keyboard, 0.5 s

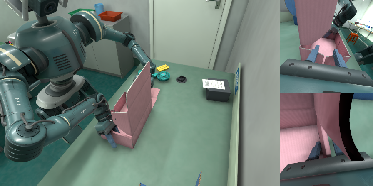R -145 645 404, 32 85 -42, -36 -30 -88, 40. L -47 588 656, -37 19 -91, -92 1 38, 47. Base. Camera 676, -4 66 75, 100 6 0

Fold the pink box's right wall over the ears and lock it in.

R> a2 r17 w7 i5 x15
